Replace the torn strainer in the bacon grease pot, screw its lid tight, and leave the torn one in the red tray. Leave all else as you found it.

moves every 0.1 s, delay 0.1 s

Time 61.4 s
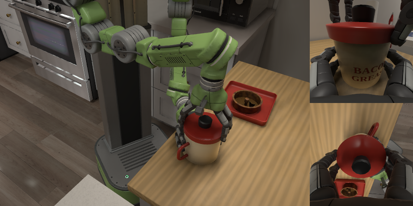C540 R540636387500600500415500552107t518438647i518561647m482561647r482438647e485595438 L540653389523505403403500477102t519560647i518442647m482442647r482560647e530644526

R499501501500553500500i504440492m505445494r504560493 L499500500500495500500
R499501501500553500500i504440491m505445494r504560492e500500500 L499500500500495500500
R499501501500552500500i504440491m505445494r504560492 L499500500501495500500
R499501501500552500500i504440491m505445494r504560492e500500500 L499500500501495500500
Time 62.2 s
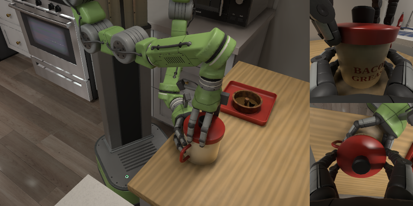C540 R540637388501600500562500578107t518438647i518561647m482562647r482438647e485596438 L540653389536505407407500464102t519560647i518442647m482442647r482560647e530645523

R500501501501553500500i504440491m504445494r504560492 L499500500500495500500e499502493
R500501501501553500500i504440492m504445494r504560493e502501499 L500500500501495500500e499500494
R500501501500553500500i504440492m504445494r504560493e500498500 L500500500501495500500
R500501501500553500500i504440491m504445494r504560492e499499500 L499500500500495500500
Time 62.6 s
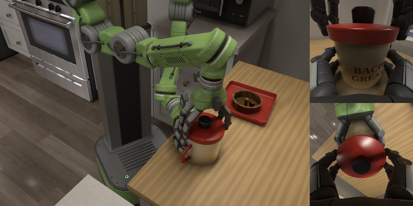C540 R540637388500600500598500520107t518438647i518561647m482562647r482438647e485596438 L540653389541505409409500459102t519560647i518442647m482442647r482560647e530645521

R499501500500553500500i504440491m504445494r504560492 L499500499500495500500
R499501500500553500500i504440491m504445494r504560492e501502498 L499500499500495500500
R500501500500552500500i504440492m504445494r504560492e500498499 L499500499500495500500
R500501500500553500500i504440492m504445494r504560492 L499500500500495500500
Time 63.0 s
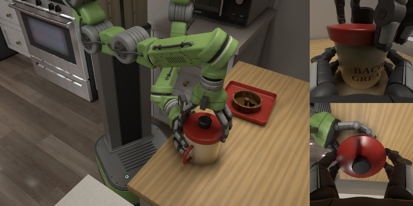C540 R540637388500600499583500444107t518438647i518561647m482562647r482438647e486596438 L540653389547504412412500453102t519560647i518442647m482442647r482560647e529645518

R499501500500553500500i504440491m504445494r504560492 L499500500501496500500
R499501500500553499500i504440491m504445494r504560492 L500500500501496500500
R500501500500548499500i504440492m504445494r504560493 L500500500500496500500
R499501500500540500500i504440492m504445494r504560493
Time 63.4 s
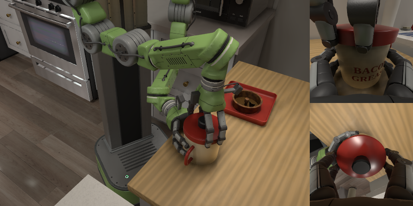C540 R540637388500600500518500402107t518438647i518561647m482562647r482438647e487599437 L540653389552505415415500448102t519560647i518442647m482442647r482560647e528645516

R498500501500527500500t499535499i504440491m504445494r504560492 L499500500
R499500501500513500500i504440491m504445494r504560492
Ri504440492m504445494r504560492
Ri504440491m504445494r504560492
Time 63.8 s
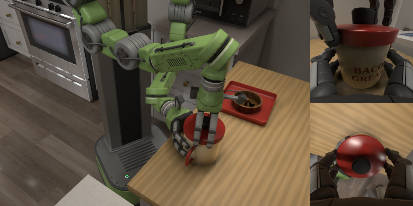C540 R540637387500600500477500403107t519439647i518561647m482562647r482438647e487601436 L540653389554505416416500446102t519560647i518442647m482442647r482560647e528645515

Ri504440492m504445494r504560492
R499500501500499500500t498518501i502469501m502471501r502531501
R499500501500498500500t499500500i500500501m500500501r500500501
R499499501500498500500t500499500i500501500m500501500r500499500
R499499500500498500500t500499500i500501500m500501500r500499500
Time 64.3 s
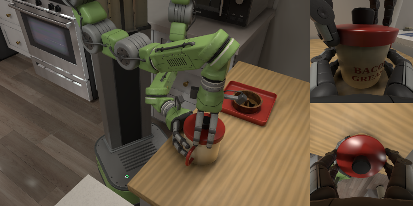C540 R540637388499600500477500403109t519438647i518562647m482562647r482437647e487601436 L540653389554505416416500446102t519560647i518442647m482442647r482560647e528645515

R499499500500493499500t500499500i500501500m500501500r500499500
R499499500500484499500t500498500i500501500m500502500r500498500
R499499500500471500500t500491500i500508500m500509500r500492500e498491501 L500500500500502500500e500501500
R499499501500457500500t500491500i500508500r500492500 L500500500500504500500
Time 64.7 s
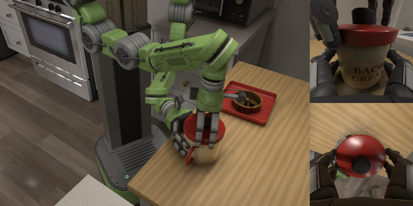C540 R540637387500600500495500400115t519434647i518565647m482566647r482433647e487600437 L540653389554505416416500446102t519560647i518442647m482442647r482560647e528645515

R500499501500449500500t500494500r500495500 L500500501500505500500
R500499501500446500500i500502500 L500500501501505500500
R500499501500446500500 L500500501501505500500
R499500501500446500500 L500500501500505500500
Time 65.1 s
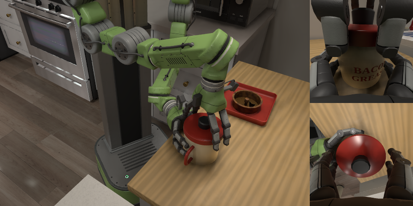C540 R540637387500600500558500419126t519426647i518573647m482573647r482426646e486596437 L540653388549505413413500451102t519560647i518442647m482442647r482560647e529645517

R499499501500446500500m500500499e497487502 L500500501500506500500e501501503
R499499500500446500500 L500500501500506500500
R499499500500446500500 L500500501500505500500
R499499501500446500500e499495500 L500500501500505500500
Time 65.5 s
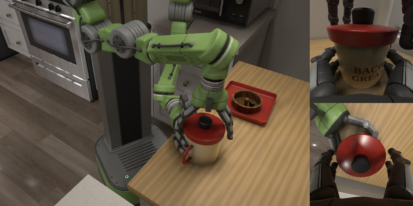C540 R540637387500600500599500488126t519426647i518573647m482573647r482427647e485592438 L540653389542505409409500458102t519560647i518442647m482442647r482560647e530646521

R499499501500446500500e500500499 L500500500500505500500
R500500501500446500500e501503499 L500500500500505500500
R500500500500446500500 L500500501500505500500
R499499500500446500500e500498499 L500500501500505500500
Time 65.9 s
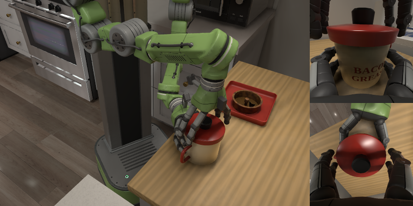C540 R540637387500600500576500565126t519426647i518573647m482573646r482427647e485591439 L540653389536505407407500464102t519560647i518442647m482442647r482560647e530645523

R499499501500446500500e500502499 L500500501500506500500
R499500501500446500500 L500500501500506500500
R500499501500446500500e501500500 L500500501501505500500
R500499501500445500500 L500500500501505500500
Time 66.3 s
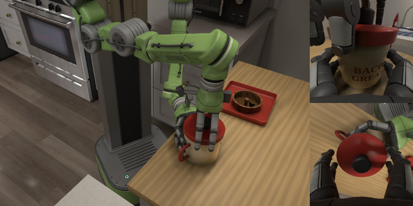C540 R540637387500600500505500600126t519426647i518573647m482573646r482427647e485590439 L540653389528505404404500472102t519560647i518442647m482442647r482560647e530645525

R499500501500445500500e501503499 L500500500500505500500
R499500501500446500500 L500500501500505500500
R499499501500446500500e500500500 L500500501500505499500
R499499501500446499500e500501499 L500500500500505500500e500499501
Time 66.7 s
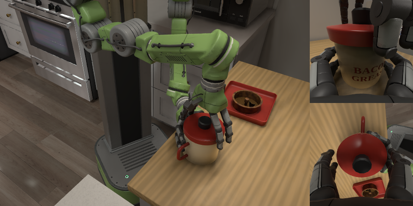C540 R540637387500600500423500563126t519426647i518573647m482573646r482427647e485590438 L540653389520505402402500480102t519560647i518442647m482442647r482560647e530644527

R499500501500446500500 L500500500500505500500t500463498i500557491m500558490
R499499500500445500500e501500499 L500500501500505500500e500499500
R500499500500446500500 L500500501500505500500
R499500501500446500500e501503499 L500500501500505499500e500495499
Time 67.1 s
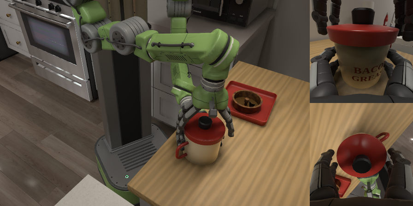C540 R540637387500600500400500496126t519426647i518573647m482573646r482427647e485590438 L540653389514505401401500486102t519560647i518442647m482442647r482560647e530643528

R499499501500446499500 L500500500500505500500
R499499501500446499500 L499500500500505500500
R499498501500450500500e500498499 L499500501501504500500e500471495
R499499501500459500500 L499500502501503500500e500492498
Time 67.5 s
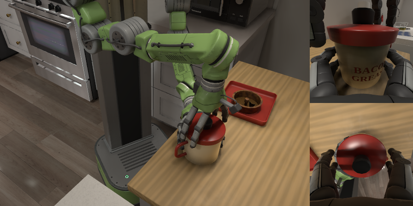C540 R540637387500600500435500424126t519426647i518573647m482573646r482427647e484589439 L540653388506504400400500494102t519560647i518442647m482442647r482560647e530635526

R499500500500474500500 L499500501e500500499
R499500500500489500500 Le500499499
R499500501500497500500
R499500501
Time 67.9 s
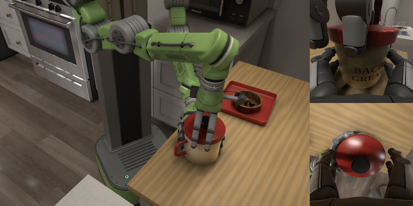C540 R540637387500600500472500404126t519426647i518573647m482573646r482427647e485588439 L540653389504505400400500496102t519560647i518442647m482442647r482560647e530633526

hold
R499499500500501500500t500505500i500495500m500494500r500505500
R499500500500502500500
R499500501500502500500m500495500r500505500
